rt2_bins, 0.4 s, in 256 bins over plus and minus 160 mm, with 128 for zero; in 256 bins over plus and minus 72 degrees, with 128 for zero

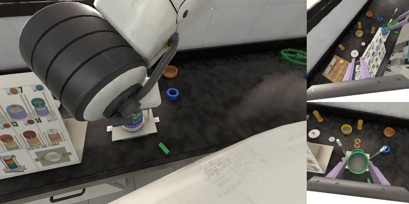R 356 -38 1066, 50 -8 -86, -17 -99 0, 81. L 517 387 1228, 24 -47 -85, -88 -47 0, 17. Base. Head -22 51. Camera 141 -29 1343, 59 -24 -78, -37 -93 0

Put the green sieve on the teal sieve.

0 144 126 122 128 128 128 103 128 128 128 128 128 128 231 128 128 128 128 128
